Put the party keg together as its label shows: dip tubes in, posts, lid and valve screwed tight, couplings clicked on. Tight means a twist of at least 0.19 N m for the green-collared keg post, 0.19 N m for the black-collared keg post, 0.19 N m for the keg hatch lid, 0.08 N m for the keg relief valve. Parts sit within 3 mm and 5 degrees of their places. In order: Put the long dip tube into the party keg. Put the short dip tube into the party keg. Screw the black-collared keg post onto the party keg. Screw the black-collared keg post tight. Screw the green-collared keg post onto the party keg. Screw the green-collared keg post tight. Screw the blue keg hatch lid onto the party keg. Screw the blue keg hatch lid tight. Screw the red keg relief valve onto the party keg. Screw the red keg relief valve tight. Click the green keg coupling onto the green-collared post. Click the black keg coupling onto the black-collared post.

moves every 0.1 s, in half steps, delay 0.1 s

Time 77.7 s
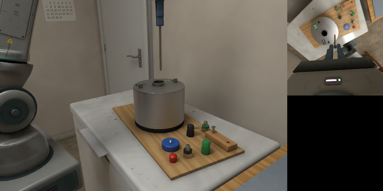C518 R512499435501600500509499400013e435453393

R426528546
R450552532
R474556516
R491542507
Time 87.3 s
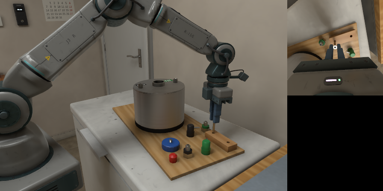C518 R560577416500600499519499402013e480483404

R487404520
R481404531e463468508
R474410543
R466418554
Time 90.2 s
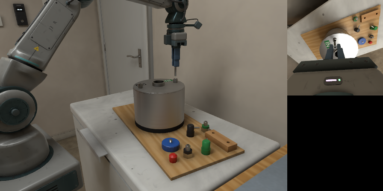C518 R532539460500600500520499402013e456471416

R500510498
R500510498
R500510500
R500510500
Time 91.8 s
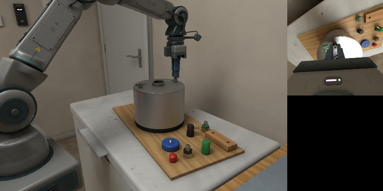C518 R532551460500600500520500402013e457472417

hold
hold
R500500500500500500526
hold
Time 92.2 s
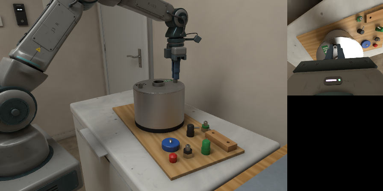C518 R532552460500600500520500402013e457472417

hold
hold
hold
hold
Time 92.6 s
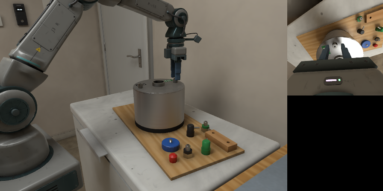C518 R532552460500600500520500402039e457472418

R500490500
R500476500
R499452494500494500500
R501426484500484500500
R500428462500462500500
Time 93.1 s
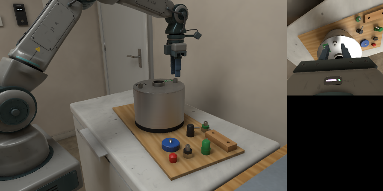C518 R532547460500600500521500402039e457471416

R500456435500432500500
R501488415500414500500
R502508407500406500500
R500518407500404500500e490476451
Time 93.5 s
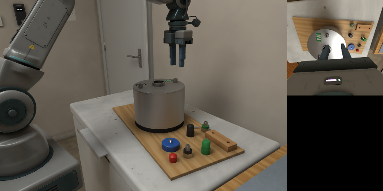C518 R532537447501600500561500421039e455465406

R500522409500404500500
R500528409500404500500
R500538409500404500500
R500548409500406500500
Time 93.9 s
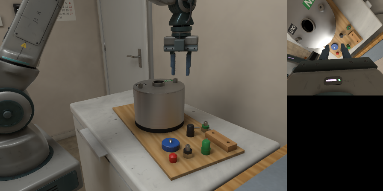C518 R532543425500600501599500489039e453459393

R500556411500406500500
R500560411500408500500
R500560411500408498500
R501564419500414498500
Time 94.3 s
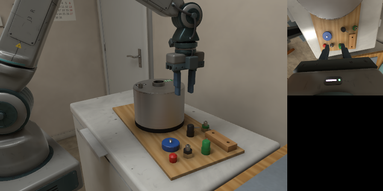C518 R532554408500600500588500548039e455459386

R499574429500424500500
R500582447500442500500
R501578465500464500500
R499564484500482500500
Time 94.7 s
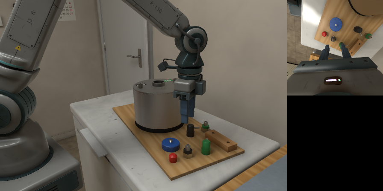C518 R532569392500600500550500587039e461461379

R499544494500492500500
R500522498
R500508498
hold
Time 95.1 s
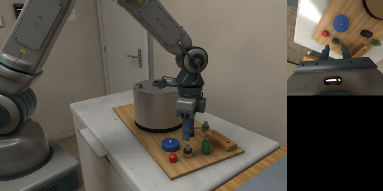C518 R532580390500600500542500591039e466464379

hold
hold
hold
R502514502
R502530502
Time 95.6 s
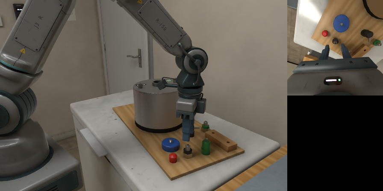C518 R532580390500600500542500591039e466464379

R502542500
R500546500
R500538500
R500526500
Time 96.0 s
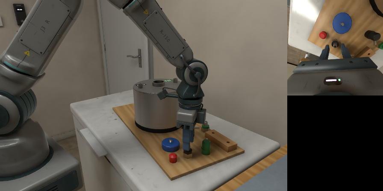C518 R532589390500600500542500591039e471468379

R500518500
R500514500
R500508500
hold
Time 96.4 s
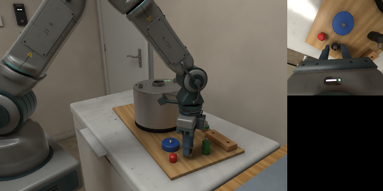C518 R532593390500600500542500591039e473470379

hold
R500500500
R500500500500500500461
hold
hold
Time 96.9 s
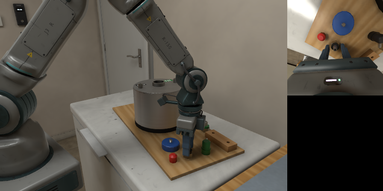C518 R532593390500600500542500591025e473470379

hold
R500496500
R500482500
R498462502
R494430511500498500500
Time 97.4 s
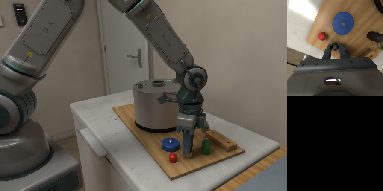C518 R532591390500600500542500591025e473469379

R487406520500494500500e442458505
R477400536500488500500
R467406550500482500500
R461412559500480500500
